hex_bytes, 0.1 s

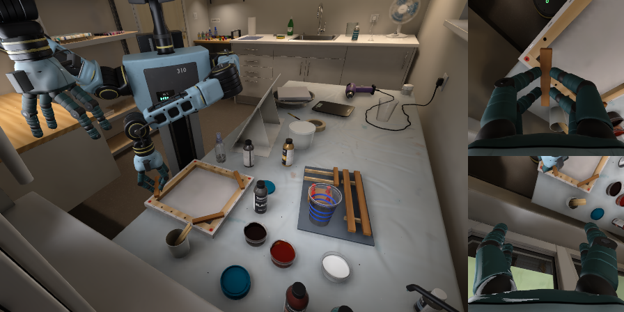R -346 195 409, 0 100 0, 99 0 -15, 112, tips 19 -66 131, 19 66 131, -19 66 131, -19 -66 131. L -294 499 570, 1 100 -1, 96 0 27, 8, tips 19 12 130, 19 -13 131, -19 -13 130, -19 11 130. Base. Camera 602, -3 57 82, 100 6 0

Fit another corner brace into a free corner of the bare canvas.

8008008008008008000008008008008008008008008008008008008008317FB89A81E7FF7F0FFF800800800800800800800800800800800800800800800
